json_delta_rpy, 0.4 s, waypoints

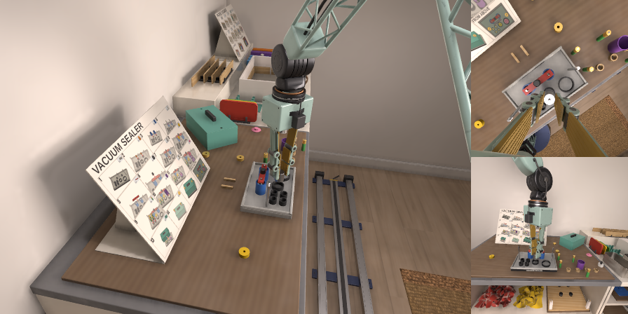R 419 -597 103, -1 1 -100, -69 -72 0, 28. Base. Camera 387 225 674, 17 -82 -55, -97 -22 2

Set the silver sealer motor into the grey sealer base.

{"arm": {"position": {"x": 0.2, "y": 0.8, "z": -11.9}, "rotation": {"roll": -0.2, "pitch": -0.1, "yaw": 0.0}, "grip": 0.14}, "base": {"forward": 0.1, "left": 0.1, "turn_left": 0.0}}
